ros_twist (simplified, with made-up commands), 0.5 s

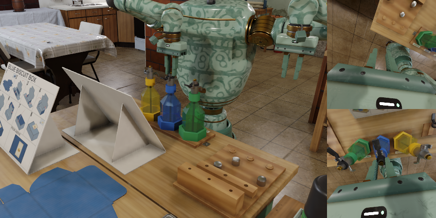R 406 -16 248, 1 0 -100, -13 -99 0, 22. L 391 411 308, 1 0 -100, -1 -100 0, 25. Base. Camera 1355 536 590, -77 -48 -42, -53 85 1

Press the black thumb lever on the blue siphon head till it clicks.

right_twist: {linear: {x: 0.000, y: 0.000, z: -0.022}, angular: {x: 0.00, y: 0.00, z: 0.00}}
right_gripper: {position: 0.022}
left_twist: {linear: {x: 0.000, y: 0.000, z: 0.000}, angular: {x: 0.00, y: 0.00, z: 0.00}}
left_gripper: {position: 0.025}
cmd_vel: {linear: {x: 0.000, y: 0.000}, angular: {z: 0.000}}
